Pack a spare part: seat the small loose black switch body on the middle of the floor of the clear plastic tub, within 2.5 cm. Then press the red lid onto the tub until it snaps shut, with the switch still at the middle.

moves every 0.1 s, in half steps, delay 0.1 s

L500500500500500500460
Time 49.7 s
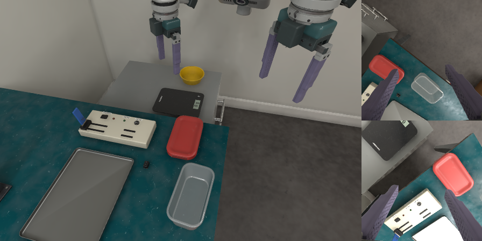C548 R487598395500600500552500415080e484545450 L548576342500600500552500415080e601528333

R497496506 L486502500499498501460
R490492516 L463502500499496501460
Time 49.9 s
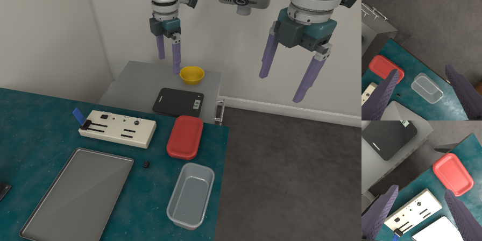C548 R487598395500600500552500415080e484545450 L547576342500600500553500415079e601528333

R483484526e482482524 L436504502496490504460
R479480533e477476534 L414508499489482509466
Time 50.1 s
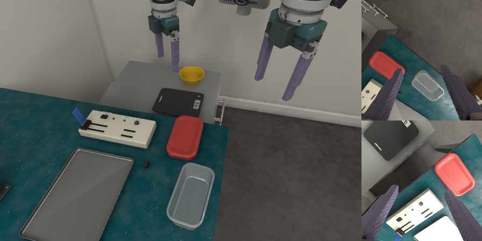C548 R486597397500600500552500415080e483545451 L542576342499600499555500416060e597530332

R475476540 L401508500486476511500e414516499
R472474545e478476545 L395508500484472513500e411506505
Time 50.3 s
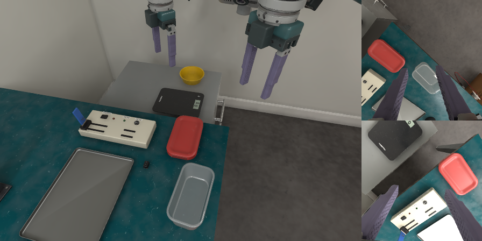C548 R484595400500600500552500415080e480542455 L535577342497600496559498419047e589533331

R470472550e479472547 L393508498483470514500
R472472548e485478547 L395506498483470514500
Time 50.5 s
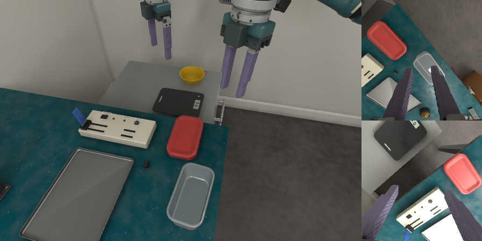C548 R480591406500600500552500415080e478540460 L521578342493599488569496428031e578533332

R475476543 L395506498484470516500
R476478538 L394508499484470516500
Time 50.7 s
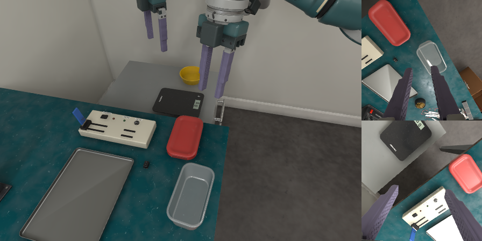C548 R477588411500600500552500415080e476538465 L509579342490598481577496437031e568534334

R483482528e493480527 L395508498483472514500
R487488521e494478520 L393506498482472516500
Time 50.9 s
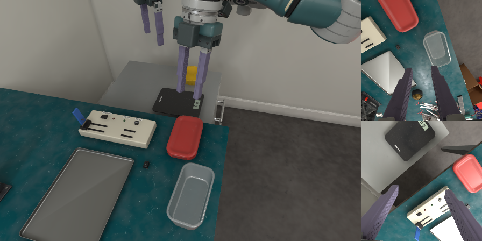C548 R475586415500600500552500415080e475536469 L498580342488596474584496446031e559535338

R492494511e497486511 L400506499484474516500
L405506499487478513500
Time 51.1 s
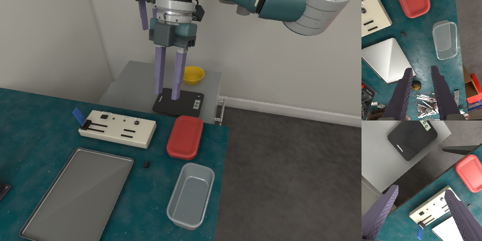C548 R473585417500600500552500415080e475534472 L486581341486593467589497455031e549534344

R500500500 L421506497492486509500
L442504499
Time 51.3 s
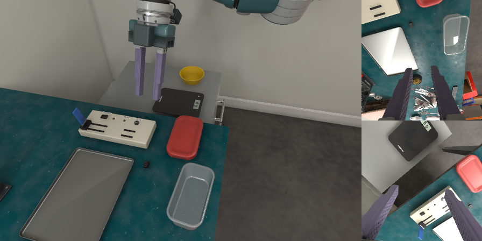C548 R473585417500600500552500415080e474533472 L476581342486591462593499462031e541533352

L465502499
hold
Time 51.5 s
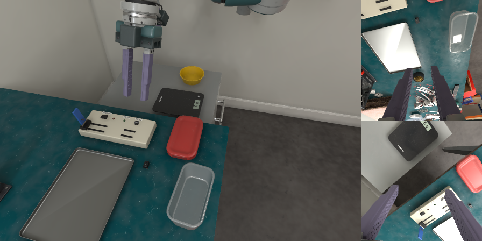C548 R473585417500600500552500415080e474533472 L471582342485591461593499464031e536532358

L497500500499500501500
hold
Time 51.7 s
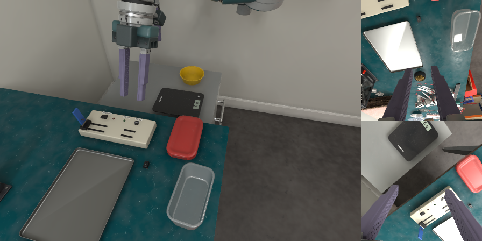C548 R473585417500600500552500415080e474533472 L470582341485591461593500463031e534531360

L500502500
R500502500 L500504497
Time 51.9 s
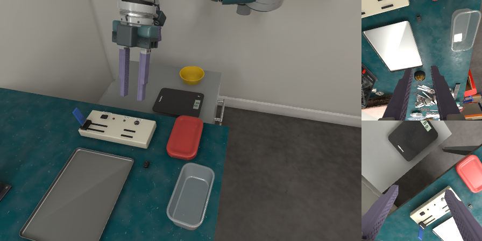C548 R473585417500600500552500415080e474533472 L470582342485591461593500464031e534531360

R500510500e500510500 L500510500e501510499
R500522500e500522500 L500520500e501522499
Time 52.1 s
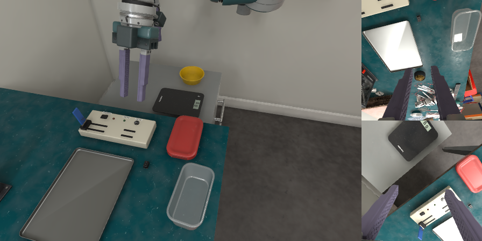C548 R473585417500600500552500415080e474533472 L470582341485591461593500464031e535532360

R500530500e500532500 L500530500e501532499
R500538500e500540500 L500540500e501540499
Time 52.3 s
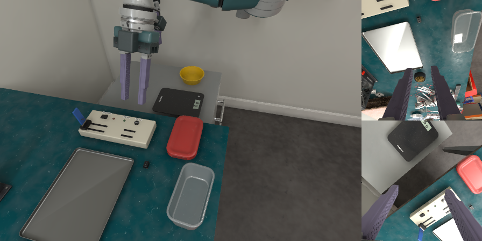C548 R473588417500600500552500415080e474535472 L470585341485591461593500464031e535534360

R500548500e500546500 L500548500e501546499
R500556500e501550501 L500556500e500550500
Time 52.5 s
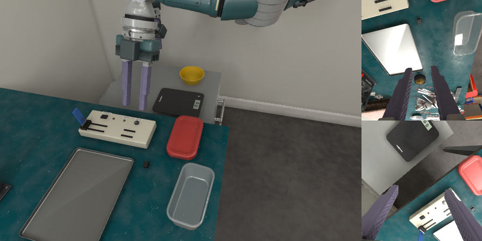C548 R473593417500600500552500415080e474540472 L470590341485591461593500464031e535538360

R500554500e501550501 L500554500e500550500
R500548500e500546500 L500548500e500548500
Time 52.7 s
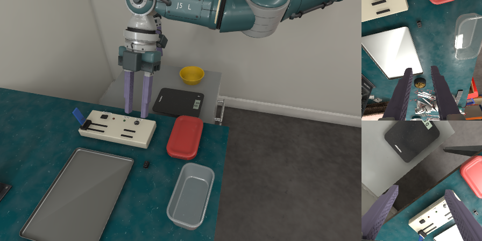C548 R473599417500600500552500415080e474545472 L470596341485591461593500464031e535544360

R500546500e500546500 L500544500e501546499
R500544500e500544500 L500542500e501544499
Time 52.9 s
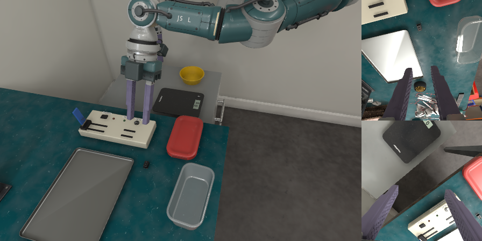C548 R473604417500600500552500415080e474551472 L470602341485591461593500464031e535549360

R501542501e500544500 L500544500e500544500
R500542500e500544500 L500542500e500544500
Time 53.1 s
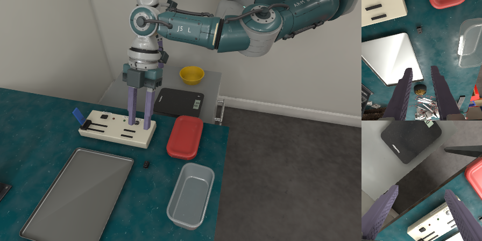C548 R473608417500600500552500415080e475556472 L470605341485591461593500464031e535554360

R500546500e500546500 L500546500e500544500
R500546500e500544500 L500546500e500544500
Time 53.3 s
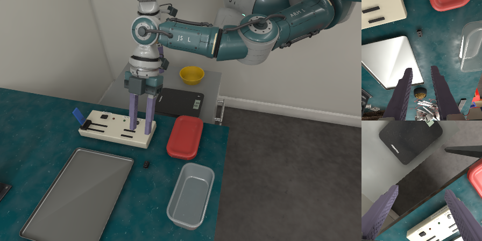C548 R473614417500600500552500415080e474561472 L470612341485591461593500464031e535559360

R500542500e500542500 L500542500e500544500
R500544500e500544500 L500542500e500544500
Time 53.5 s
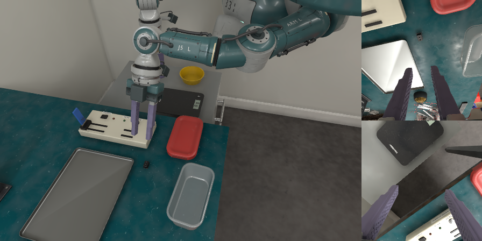C548 R473619417500600500552500415080e474566472 L470617341485591461593500464031e535564360

R500542500e500544500 L500542500e500544500
R500544500e500544500 L500546500e500544500
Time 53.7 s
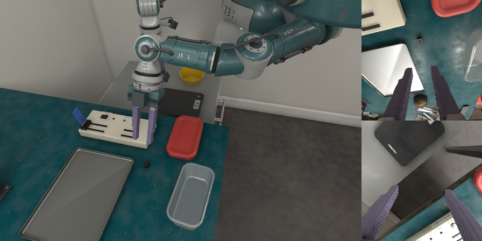C548 R473624417500600500552500415080e474570472 L470621341485591461593500464031e535569360

R500542500e500542500 L500544500e500542500
R500542500e500542500 L500540500e500540500
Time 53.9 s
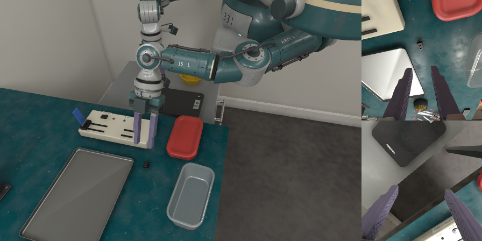C548 R473628417500600500552500415080e474575472 L470625341485591461593500464031e535574360

R500540500e500542500 L500538500e500540500
R500536500e500538500 L500536500e500540500
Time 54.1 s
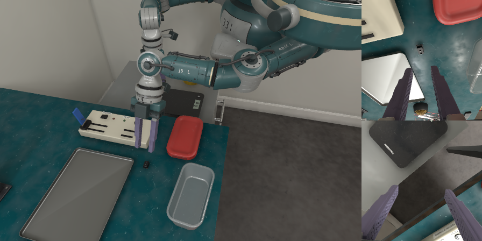C548 R473634417500600500552500415080e475580472 L470631341485591461593500464031e535578360

R500530500e500534500 L500532500e500536500
R500522500e499528499 L499524501e499528499
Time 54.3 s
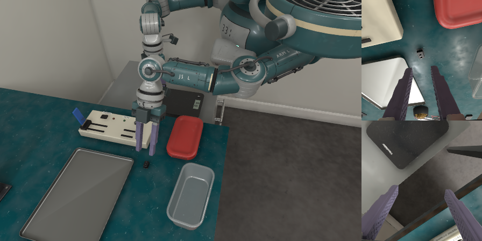C548 R473637417500600500552500415080e475584472 L470635341485591461593500464031e535583360

R500512500
L500502500
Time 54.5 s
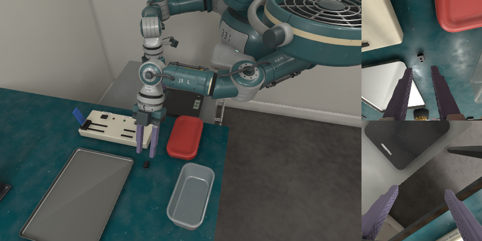C548 R473639417500600500552500415080e474588472 L470637341485591461593500464031e535586360

hold
hold
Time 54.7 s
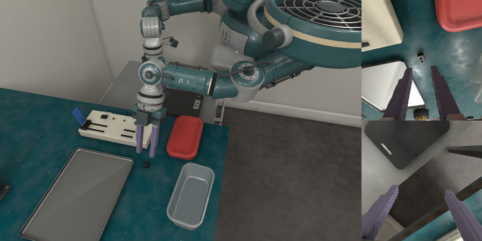C548 R473639417500600500552500415080e474588472 L470637341485591461593500464031e534586360

hold
L501504499
L500516497
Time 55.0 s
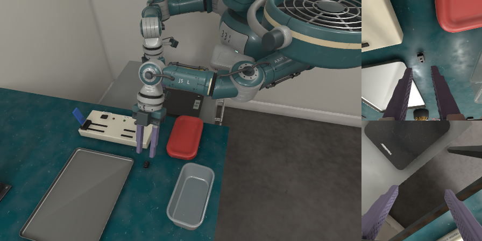C548 R473639417500600500552500415080e474588472 L470637341485591461593500464031e535586360

L497528494
L497536494
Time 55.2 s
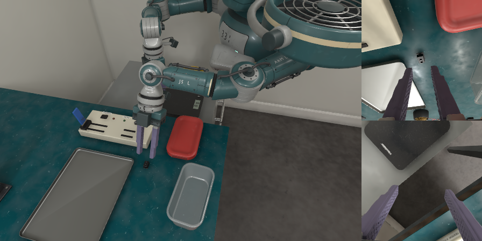C548 R473639417500600500552500415080e474588472 L470638341485591461593500464031e535587360

L497538494
L499536493
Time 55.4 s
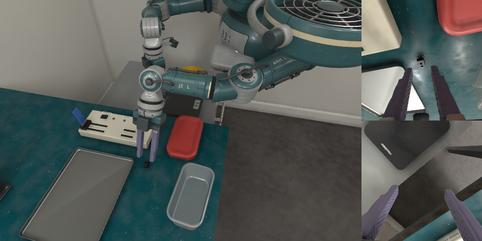C548 R473639417500600500552500415080e474588472 L470642340485591461593500464031e534589361

L499528496
L499516499
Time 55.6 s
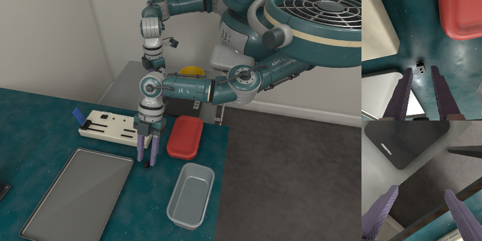C548 R473640417500600500552500415080e474588472 L470646340485591461593500464031e534590362

hold
hold
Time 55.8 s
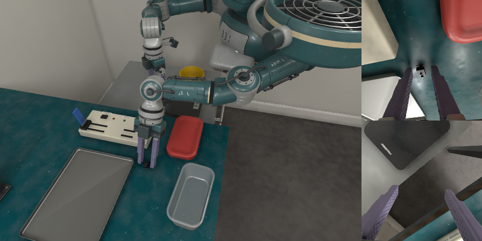C548 R473640417500600500552500415080e474588472 L470648340485591461593500464031e534591362

hold
L500500500501502501479
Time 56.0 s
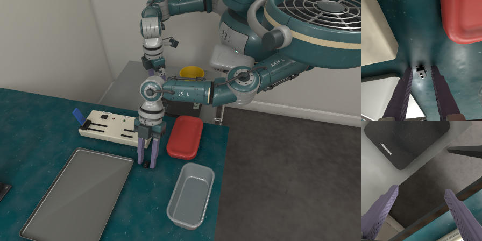C548 R473640417500600500552500415080e474588472 L470648340485591461593500464031e534591362

hold
L501500499500500500500
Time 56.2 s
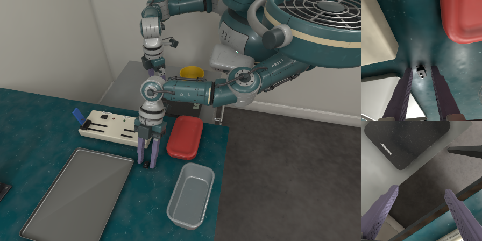C548 R473640417500600500552500415080e474588472 L469648340484591461593500463031e535592362

hold
hold
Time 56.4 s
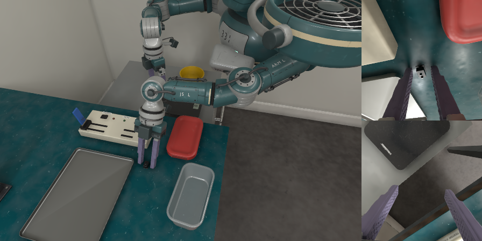C548 R473640417500600500552500415080e474588472 L470648339484591461593500463028e535592361

hold
hold
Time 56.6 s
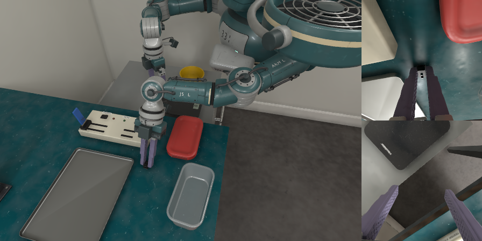C548 R473640417500600500552500415080e474588472 L470648339484591461593500463013e535592361

hold
L500488500
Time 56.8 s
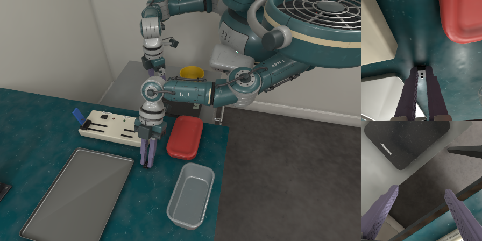C548 R473640417500600500552500415080e474588472 L470648339484591461593500463012e535592361

L500464500500500500497
L508438491500498500500
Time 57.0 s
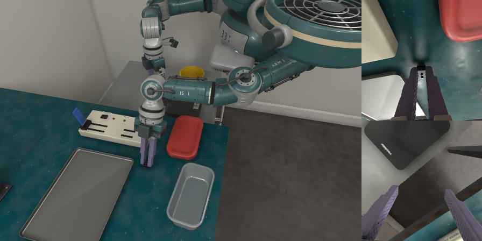C548 R473640417500600500552500415080e474588472 L470646340484591461593500463012e535591361

L523420480
L541422467500496500500
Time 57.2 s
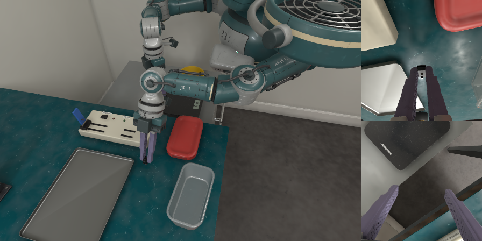C548 R473640417500600500552500415080e474588472 L471638338484591461593500464012e535588359

R501500499 L561442450
L576466438500496500500
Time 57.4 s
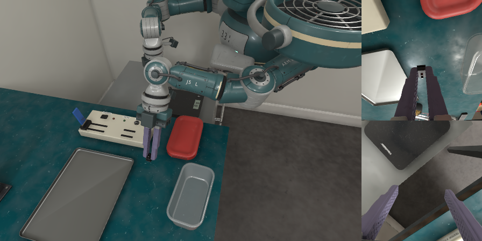C548 R473640417500600500552500415080e474588472 L476630334484591461594501465012e539585354

L582488432e573502435
L583500430500496497500e575500445
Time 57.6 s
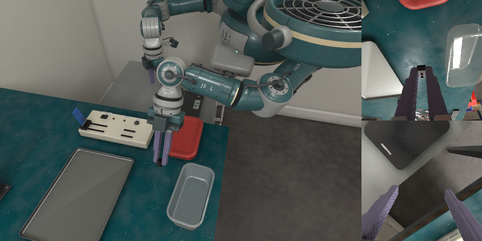C548 R473639417500600500552500415080e474588472 L485627327484590460594501466012e546585346

L582504435500496497500
L568506446501496499500
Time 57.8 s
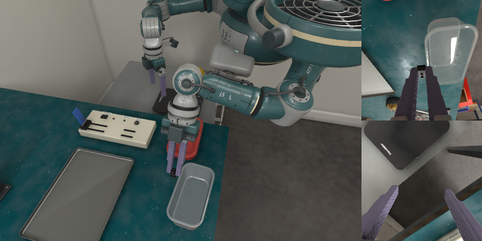C548 R473639417500600500552500415080e474588472 L494627319486591460594500467012e554585340

L549504459
L528502477
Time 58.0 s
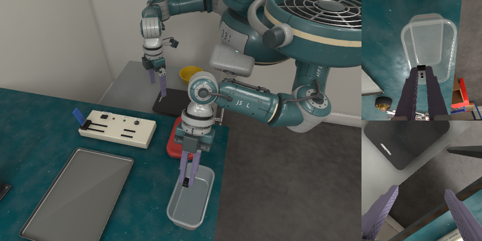C548 R474640417500600500552500415080e474588472 L501628314486591460595501468012e562586336

L511500491
hold
